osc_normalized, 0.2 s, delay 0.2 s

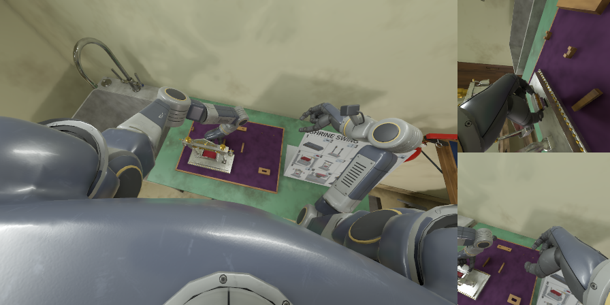R 433 -173 364, 0 54 -84, 100 0 0, 19, tips 15 23 125, 15 70 126, 6 43 74, -10 40 66, -21 39 60. L 375 171 83, -57 0 -82, -1 -100 1, 24, tips 15 -19 124, 16 -71 125, 6 -45 63, -10 -43 56, -22 -42 51. Base. Head 13 68. Camera 89 13 823, 36 9 -93, 23 -97 0

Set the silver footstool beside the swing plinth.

[0.000, 0.000, 0.000, 0.000, 0.000, 0.000, 0.61, 0.000, 0.000, 0.000, 0.000, 0.000, 0.000, 0.000, 0.000, 0.000, 0.000, 0.000, 0.000, 0.000, 0.000, 0.000, -0.007, -0.007, -0.010, 0.009, -0.032, 0.014, 0.83, 0.000, 0.000, 0.000, 0.000, 0.000, 0.000, 0.000, 0.000, 0.000, 0.000, 0.000, 0.000, 0.000, 0.000, 0.000, 0.000, 0.000, 0.000, 0.000, 0.000]
